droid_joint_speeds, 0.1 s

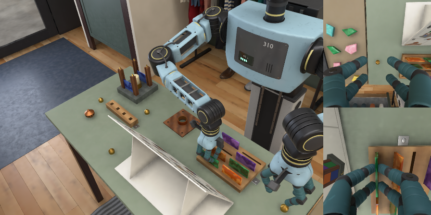R joints 77 12 -93 94 -104 85 83, 404 32 59, 0 0 -100, -100 0 0, 0, tips 19 -9 130, 19 8 131, -19 8 130, -19 -9 131. L joints 99 64 -85 98 -84 103 -55, 476 324 251, 0 0 -100, 0 -100 0, 34, tips 19 25 131, 19 -25 131, -19 -25 131, -19 25 131. Torso joints 728. Base. Camera 902 434 895, -45 -59 -67, -74 67 -10

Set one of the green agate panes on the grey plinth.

[0.00, 0.00, 0.00, 0.00, 0.00, 0.00, 0.00, 1.00, 0.000, 0.000, 0.000, 0.000, -0.010, -0.007, 0.000, -0.013, -0.003, 0.000, 0.013, -0.007, 0.00, 0.00, 0.00, 0.00, 0.00, 0.00, 0.00, 0.70, 0.000, 0.000, 0.000, 0.000, 0.000, 0.000, 0.000, 0.000, 0.000, 0.000, 0.000, 0.000, 0.000, 0.000, 0.000, 0.00]
